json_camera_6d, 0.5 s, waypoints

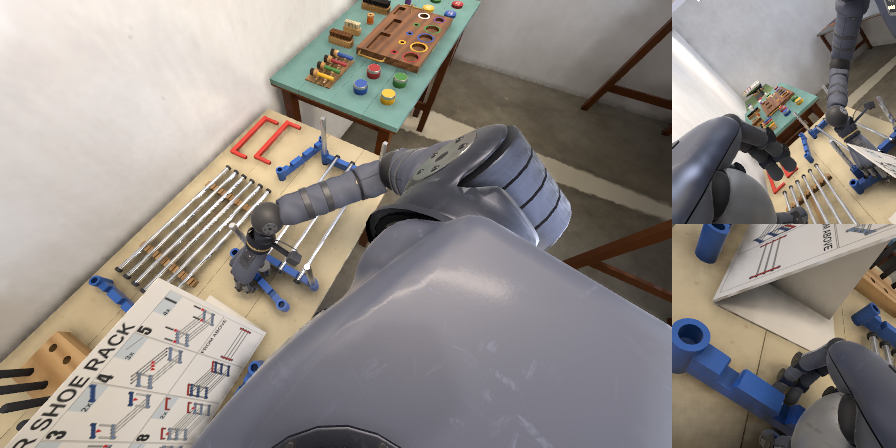R -210 152 669, 0 45 89, -69 65 -32, 31, tips 15 24 124, 24 69 126, 6 70 125, -10 40 66, -22 40 60. L -504 129 219, 30 14 94, -64 76 9, 32, tips 15 -23 124, 23 -70 125, 6 -70 126, -10 -40 66, -21 -39 59. Base. Head -50 63. Camera 685, 0 -45 -89
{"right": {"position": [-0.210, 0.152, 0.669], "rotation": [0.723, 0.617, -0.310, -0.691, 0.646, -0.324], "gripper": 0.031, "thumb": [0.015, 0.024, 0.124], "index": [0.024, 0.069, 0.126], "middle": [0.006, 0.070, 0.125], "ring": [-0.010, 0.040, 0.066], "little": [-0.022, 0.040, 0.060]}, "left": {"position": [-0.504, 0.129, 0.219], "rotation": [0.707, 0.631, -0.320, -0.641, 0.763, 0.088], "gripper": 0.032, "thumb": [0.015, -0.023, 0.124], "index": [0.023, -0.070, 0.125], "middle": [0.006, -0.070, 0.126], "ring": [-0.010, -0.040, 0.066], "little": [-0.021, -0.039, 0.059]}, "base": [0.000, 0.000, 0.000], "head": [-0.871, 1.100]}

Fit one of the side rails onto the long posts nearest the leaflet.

{"right": {"position": [-0.210, 0.153, 0.669], "rotation": [0.723, 0.615, -0.316, -0.691, 0.643, -0.329], "gripper": 0.015, "thumb": [0.015, 0.031, 0.124], "index": [0.024, 0.059, 0.125], "middle": [0.007, 0.062, 0.125], "ring": [-0.010, 0.040, 0.066], "little": [-0.021, 0.040, 0.059]}, "left": {"position": [-0.504, 0.129, 0.219], "rotation": [0.704, 0.632, -0.325, -0.643, 0.761, 0.087], "gripper": 0.033, "thumb": [0.015, -0.023, 0.124], "index": [0.023, -0.070, 0.125], "middle": [0.006, -0.070, 0.126], "ring": [-0.010, -0.040, 0.066], "little": [-0.021, -0.039, 0.059]}, "base": [0.000, 0.000, 0.000], "head": [-0.870, 1.100]}
